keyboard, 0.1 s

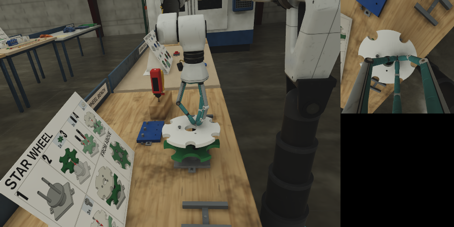R 55 383 682, 0 100 0, 100 0 0, 6, tips 0 -8 199, 8 5 200, -9 5 200. Base. Camera 515, -4 45 89, 100 9 0

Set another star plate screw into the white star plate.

> z4 thumb 0 -2 0 middle -1 1 0
